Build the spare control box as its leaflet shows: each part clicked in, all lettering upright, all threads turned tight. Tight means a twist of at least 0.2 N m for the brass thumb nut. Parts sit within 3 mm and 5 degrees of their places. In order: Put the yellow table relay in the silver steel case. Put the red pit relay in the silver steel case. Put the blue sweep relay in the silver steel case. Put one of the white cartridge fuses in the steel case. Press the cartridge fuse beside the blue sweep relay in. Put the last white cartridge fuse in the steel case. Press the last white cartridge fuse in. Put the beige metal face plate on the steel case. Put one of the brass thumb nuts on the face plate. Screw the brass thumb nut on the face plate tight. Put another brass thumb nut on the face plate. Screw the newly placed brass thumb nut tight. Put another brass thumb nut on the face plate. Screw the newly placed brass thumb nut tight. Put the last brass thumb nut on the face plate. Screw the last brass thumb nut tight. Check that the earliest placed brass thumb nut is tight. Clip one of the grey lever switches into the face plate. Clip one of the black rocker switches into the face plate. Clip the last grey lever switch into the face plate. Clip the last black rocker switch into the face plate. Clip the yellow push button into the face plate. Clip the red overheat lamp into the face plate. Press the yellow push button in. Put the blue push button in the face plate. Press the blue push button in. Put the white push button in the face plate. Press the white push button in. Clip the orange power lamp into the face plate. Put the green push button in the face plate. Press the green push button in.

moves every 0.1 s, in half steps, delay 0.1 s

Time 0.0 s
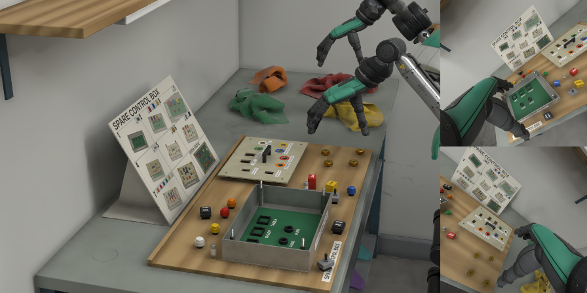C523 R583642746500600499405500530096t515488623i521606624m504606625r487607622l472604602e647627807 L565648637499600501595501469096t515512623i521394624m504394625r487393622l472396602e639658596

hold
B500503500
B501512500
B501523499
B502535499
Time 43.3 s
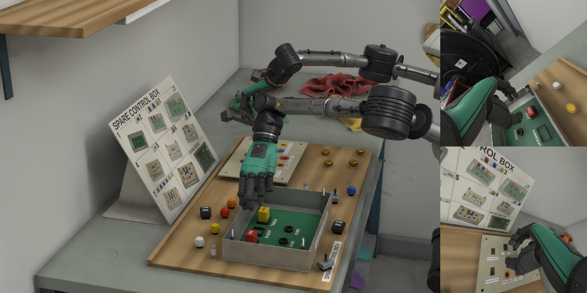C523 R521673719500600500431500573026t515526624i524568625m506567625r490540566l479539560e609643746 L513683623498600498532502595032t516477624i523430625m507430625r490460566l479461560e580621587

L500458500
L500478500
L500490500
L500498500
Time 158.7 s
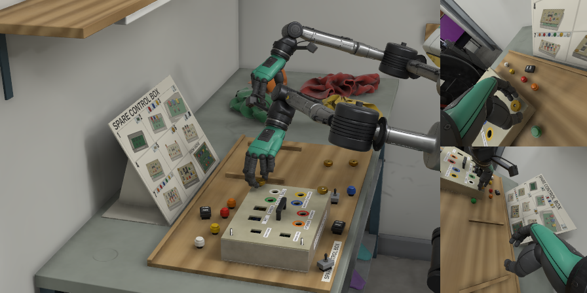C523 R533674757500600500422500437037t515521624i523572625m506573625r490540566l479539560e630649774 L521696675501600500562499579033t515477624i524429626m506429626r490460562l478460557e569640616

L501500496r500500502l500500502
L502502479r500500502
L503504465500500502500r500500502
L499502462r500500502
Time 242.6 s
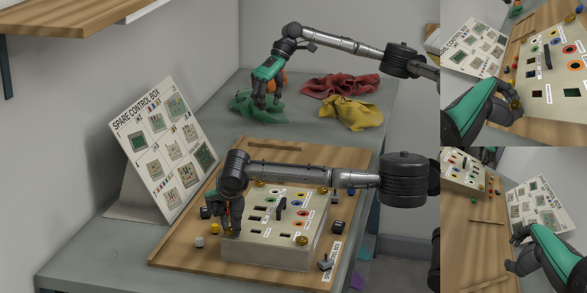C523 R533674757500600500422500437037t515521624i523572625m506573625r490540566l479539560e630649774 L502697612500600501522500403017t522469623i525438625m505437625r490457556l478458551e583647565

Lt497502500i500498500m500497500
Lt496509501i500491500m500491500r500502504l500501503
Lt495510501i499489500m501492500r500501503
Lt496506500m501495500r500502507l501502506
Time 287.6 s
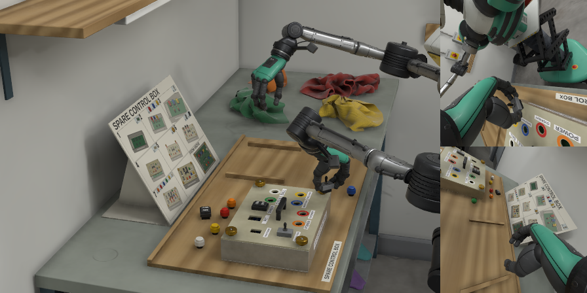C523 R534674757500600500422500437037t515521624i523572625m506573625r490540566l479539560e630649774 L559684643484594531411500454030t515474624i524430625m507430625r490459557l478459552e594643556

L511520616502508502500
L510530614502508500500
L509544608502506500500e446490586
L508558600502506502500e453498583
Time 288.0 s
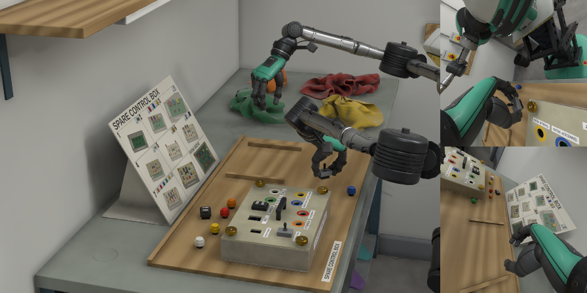C523 R533673757500600500422500437037t515521624i523572625m506573625r490540566l479539560e630648774 L561688668486594532409500459030t515474624i524430625m507430625r490458556l478459551e581637572

L505570578e462522567
L503576546502502502500e471546540
L502564520502502502500e483540520
L501546506e492524510
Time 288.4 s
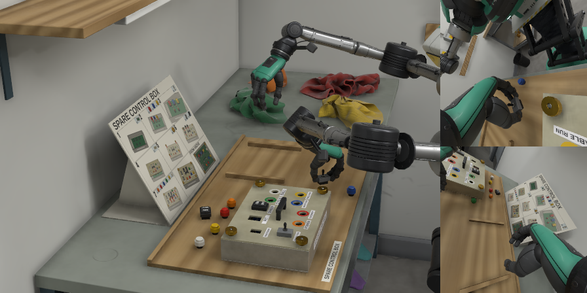C523 R533674757500600500422500437037t515521624i523572625m506573625r490540566l479539560e630648774 L563702685487594532408500462030t515474624i524430625m507430625r490458556l478459551e572641587

L500526500e497508505
Le500506498
L500502500
hold
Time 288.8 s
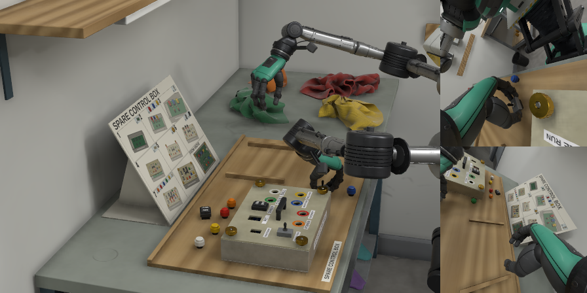C523 R533674757500600500422500437037t515521624i523572625m506573625r490540566l479539560e630648774 L563708686486593533407500462030t515474624i524430625m507430625r490458556l478459551e571644588

hold
L500504500502500498500
L498510502501500496500
L498512502501500496500
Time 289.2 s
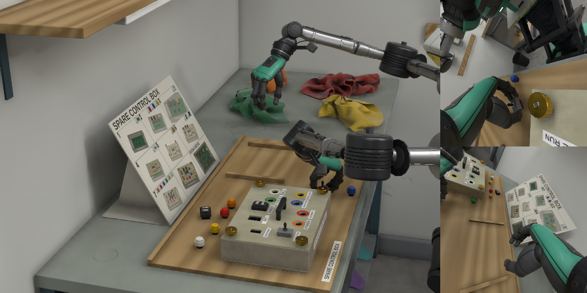C523 R533674757500600500422500437037t515521624i523572625m506573625r490540566l479539560e630648774 L563709686488593534407501462030t515474624i524430625m507430625r490458556l478459551e571645588

L500510502501500496500
L500506502
L500506500t502489498i499507499r500499499
hold
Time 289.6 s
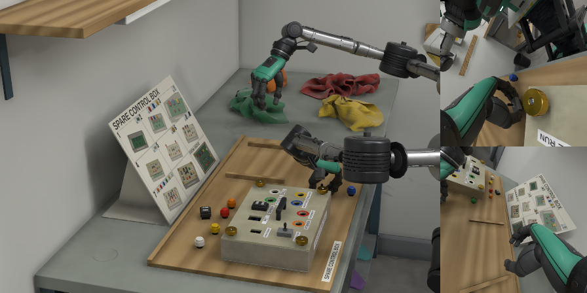C523 R533674757500600500422500437037t515521624i523572625m506573625r490540566l479539560e630648774 L563711687490593534407504462030t515474624i524430625m507430625r490458556l478459551e571647589

L500504500
hold
hold
Lt502491498i499505499m499505499
Lt501497500i500502500m500502500
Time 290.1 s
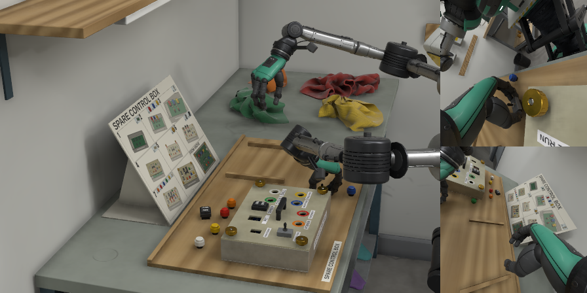C523 R533674757500600500422500437037t515521624i523572625m506573625r490540566l479539560e630648774 L563711687490593534407504462030t515474624i524430626m507430625r490457556l478459551e571647589

Lt500501500i500499500m500499500
Lt500501500i500499500m500499500
Lt500502500i500498500m500498500
Lt500502500i500498500m500497500
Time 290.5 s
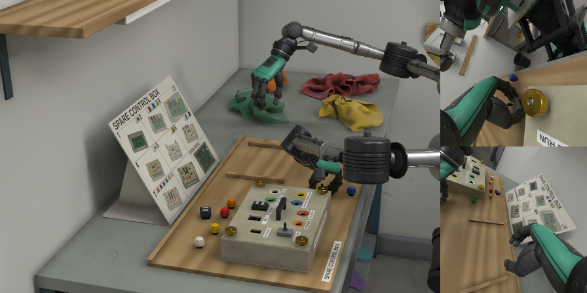C523 R533674757500600500422500437037t515521624i523572625m506573625r490540566l479539560e630648774 L563712687490593534407504462033t515476624i524429626m507428625r490457556l478459551e571647589

Lt500506500i500495500m500495500r500501501l500501501
Lr500501502l500501504
Li500498500m500499500r500500505l500501503
Lr500501504l501501506
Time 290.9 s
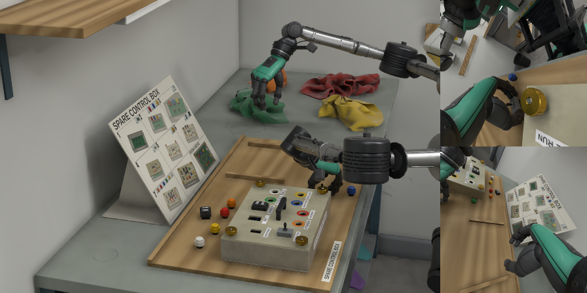C523 R533674757500600500422500437037t515521624i523572625m506573625r490540566l479539560e630648774 L563712687490593534408504462042t515481624i524424626m507424625r490458557l478459553e571647589

Lr500501507l501501504
Ll501501504
Lr500501503
L502494500r500500502
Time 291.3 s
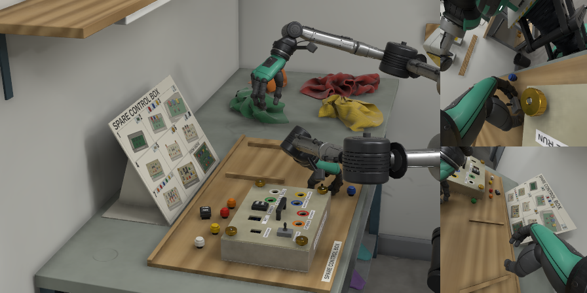C523 R533674757500600500422500437037t515521624i523572625m506573625r490540566l479539560e630648774 L563712687490593534407504462043t515482624i524424626m507424625r490459564l479461558e571647589

L502488500
L500482500
L500476498e502486500
L500476498e502486500
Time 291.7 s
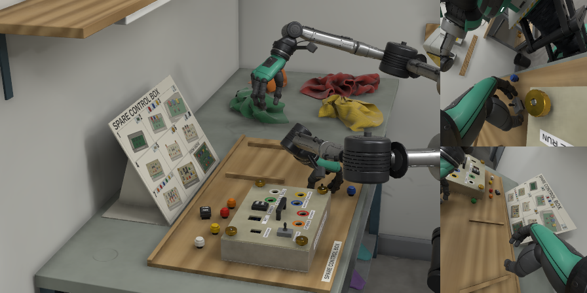C523 R533674757500600500422500437037t515521624i523572625m506573625r490540566l479539560e630648774 L563710687490593534407504462043t515482624i524424626m507424625r490459566l479461559e571646589

L500480500e502490500
hold
L500496500
hold
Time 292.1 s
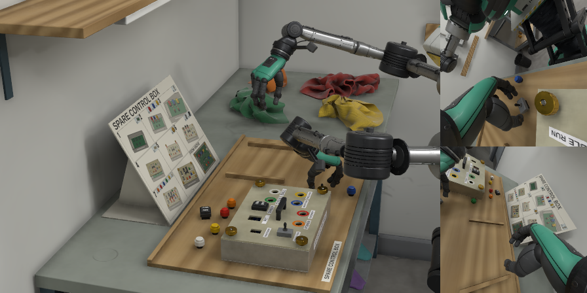C523 R533673757500600500422500437037t515521624i523572625m506573625r490540566l479539560e630648774 L563706687490593534407504462043t515482624i524424626m507424625r490459566l479461559e571644588

hold
L500492500498494500500t500497500i500504500m500503500
L502486502496484499500t500495500i500506500m500505500
L502484502493466497500t500495500m500505500
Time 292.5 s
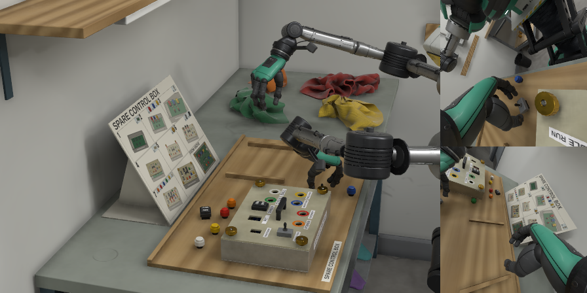C523 R533674757500600500422500437037t515521624i523572625m506573625r490540566l479539560e630648774 L563705687489594533408503461042t515482624i524425626m507425625r490459566l479461559e571644588

L502486502489450494500m500501500e515466481
L502486502488438492500t501492499i499504499m500503499r500500498l500499498e515456485
L503488504488430490500t500499500i500500499m500501500r500501500l500500501e520450488
L501492504489428488500i500499500l500500501e517460493
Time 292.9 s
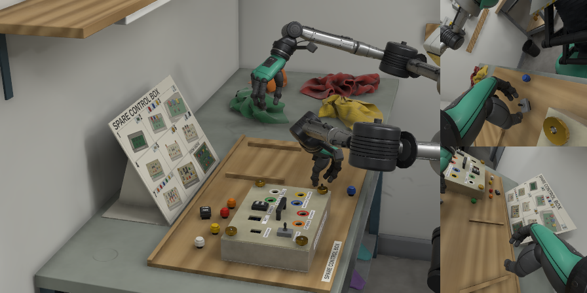C523 R533673757500600500422500437037t515521624i523572625m506573625r490540566l479539560e630648774 L563702687483596522427503432031t515476624i524431626m507429625r490459566l479461559e574637585

L498494502491428485500r500500501e518458497
L498494502493428485500e517458503
L500494502493428485500e515460505
L500496502495428483500e512468508
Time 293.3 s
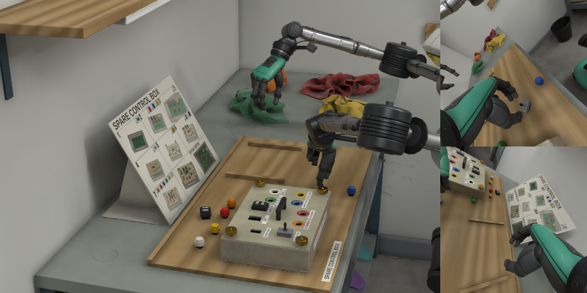C523 R533674757500600500422500437037t515521624i523572625m506573625r490540566l479539560e630649774 L562701687486599506473502404032t515476624i524430625m507430625r490460566l479461560e578628584

L498496500499430484500e511472506
L500502500501440485500e505490503
L500502500502452487500e498506498
L498506500500468492500e494512499
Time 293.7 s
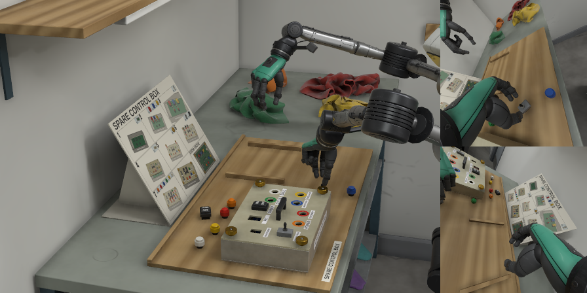C523 R533674757500600500422500437037t515521624i523572625m506573625r490540566l479539560e630649774 L563701687496600500523501403032t515476624i524430626m507430625r490460566l479461560e580623585

L500508500501482496500
L502508500500492498500e496506501
L500502500e498504498
Le498504500
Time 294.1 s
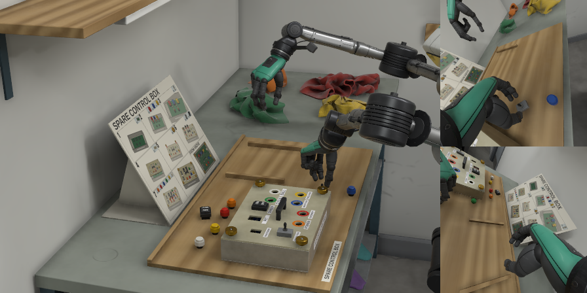C523 R533674757500600500422500437037t515521624i523572625m506573625r490540566l479539560e630649774 L563703687500600500538500408032t515476624i524430625m507430625r490460566l479461560e579625585

hold
hold
L500506502
L501512504e492516500
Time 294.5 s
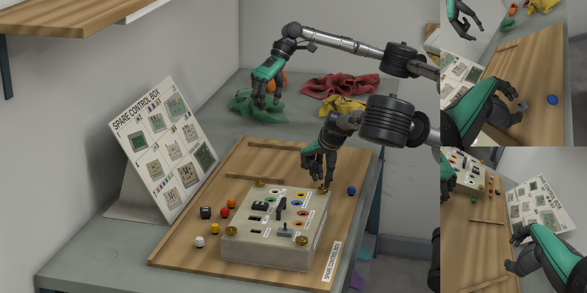C523 R533674757500600500422500437037t515521624i523572625m506573625r490540566l479539560e630648774 L562703687500600500538500408032t515476624i524430625m507430625r490460566l479461560e579625585

L501520504e488524502
L500524502e490520500
L502524502e492514502
L502522502
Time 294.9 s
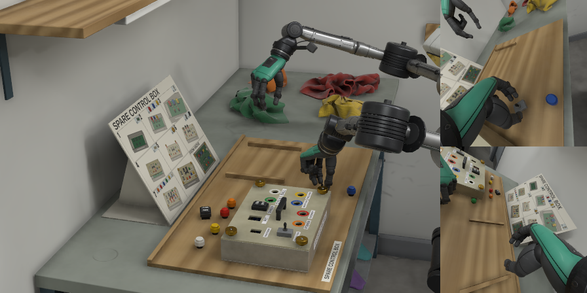C523 R533674757500600500422500437037t515521624i523572625m506573625r490540566l479539560e630648774 L562707688501600500538499408032t515476624i524430626m507430625r490460566l479461560e577629586

L502520500
L500510500
L500504500
hold
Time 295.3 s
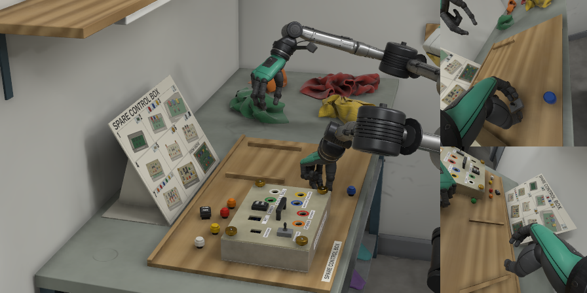C523 R533674757500600500422500437037t515521624i523572625m506573625r490540566l479539560e630649774 L562711688500600500538500408032t515476624i524430626m507430625r490460566l479461560e575631587

hold
Lt500497500i500503500m500502500
Lt500495500i500505500m500505500
Lt500495500i500506500
Lt500495500i500506500m500505500
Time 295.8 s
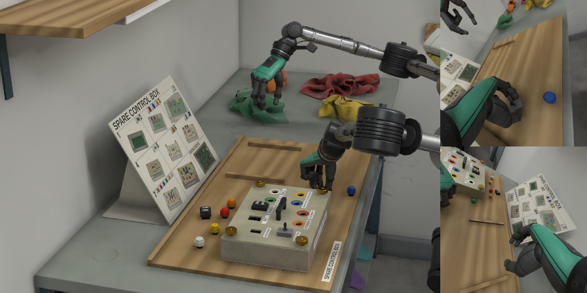C523 R533674757500600500422500437037t515521624i523572625m506573625r490540566l479539560e630649774 L562711688500600500538500408025t515473624i524433626m507433625r490460566l479461560e575631587

Lt500496500i500506500m500505500
Lt500501500i500504500m500505500
Lt500497499i499502499m500501499
Lt501491498i499503499m499501499r500500498l500500498
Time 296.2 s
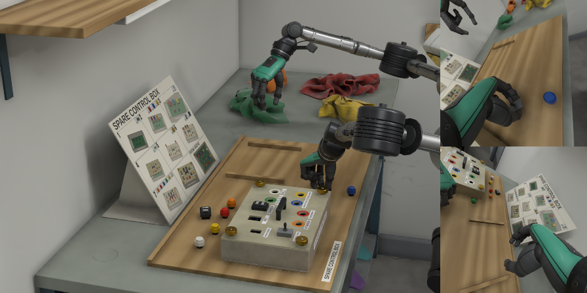C523 R533674757500600500422500437037t515521624i523572625m506573625r490540566l479539560e630649774 L562711688500600500538500408020t515473625i524438626m507438626r490460566l479461560e575631587

Lt501486496i499504498m499503498r500500497l501500497
Li499505498
L500498500i499507498m500506498r500500497l501499497
L500486500t501489497r500500497
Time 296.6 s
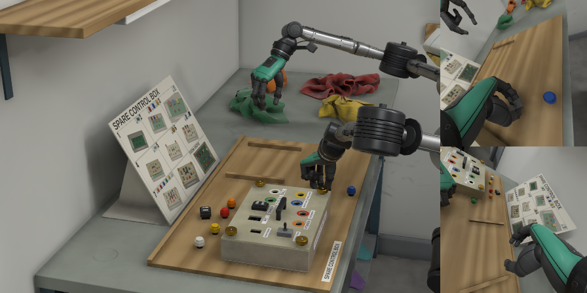C523 R533674757500600500422500437037t515521624i523572625m506573625r490540566l479539560e630649774 L562711688500600500538500408018t515469624i523437625m506436625r490460563l479461557e575631587

L499466496l500500498
L491440485500504502500r500500497l500500498
L480420469500508502500
L465420446500514500500r499499497l500499498
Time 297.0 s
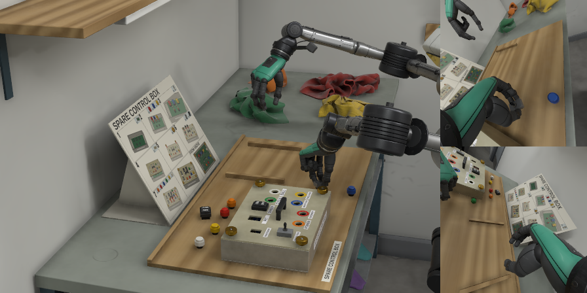C523 R533674757500600500422500437037t515521624i523572625m506573625r490540566l479539560e630649774 L561702686500600500537500407018t515470624i524437626m506437625r491460560l479460554e577629584

L450432424500520500500
L442446412500524500500e532534435
L438458404500526498500r500499498l500499498e530534445
L438468402500528498500e524530458
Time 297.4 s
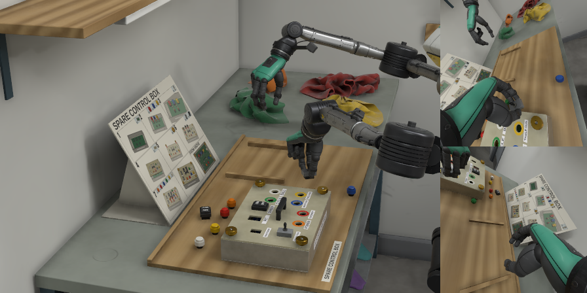C523 R533674757500600500422500437037t515521624i523572625m506573625r490540566l479539560e630649774 L550688669500600500522500402018t515470624i524437626m506437625r490459558l478459553e584634569

L435476401498528500500
L433482399498528500500r500498499
L435490397498528498500
L435494397498528498500e496510501
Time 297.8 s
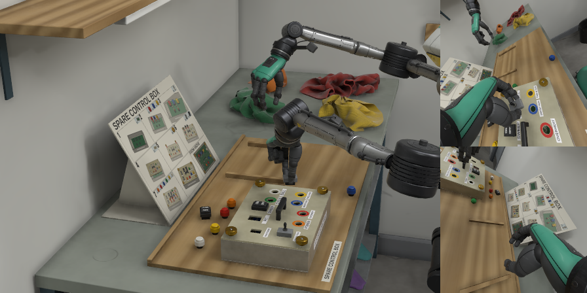C523 R533674757500600500422500437037t515521624i523572625m506573625r490540566l479539560e630649774 L536683648500600500501500400018t515470624i524437626m506437625r490457556l478458551e588640561

L435500397498528500500e491504508
L435508399498528500500e485504515
L438520404498528500500e472506526
L448532423498522500500
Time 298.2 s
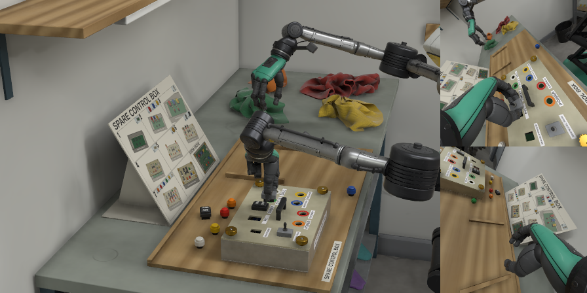C523 R533674757500600500422500437037t515521624i523572625m506573625r490540566l479539560e630649774 L522683626500600501480501402018t515470624i524437626m506437625r490457555l478458551e587642562

L464544442498516500500
L481542467
L494530489498504500500
L500516498
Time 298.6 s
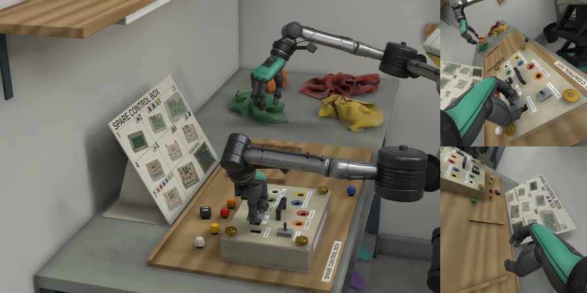C523 R533674757500600500422500437037t515521624i523572625m506573625r490540566l479539560e630649774 L515691615500600501470501404018t515470624i524437626m506437625r490457555l478458551e583645567

hold
hold
hold
L500502500500496498500
L502506500502494498500
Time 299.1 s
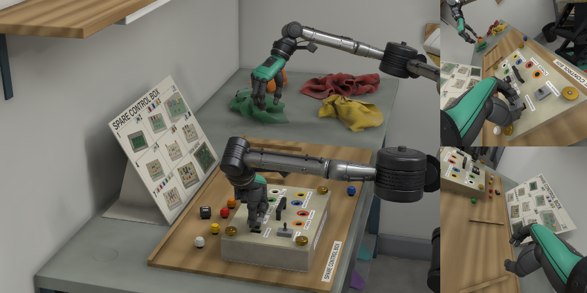C523 R533674757500600500422500437037t515521624i523572625m506573625r490540566l479539560e630649774 L515693615500600500470500405018t515470624i524437626m506437625r490457555l478458551e582645567

L502508500502496498500
L502506500
L500506500
L500506500
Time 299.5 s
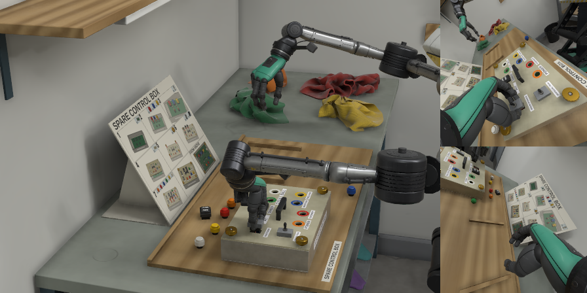C523 R533674757500600500422500437037t515521624i523572625m506573625r490540566l479539560e630649774 L515694615501600501473501404018t515470624i524437626m506437625r490457555l478458551e583646566

L502508500
L502510500
L500508500
L500504500
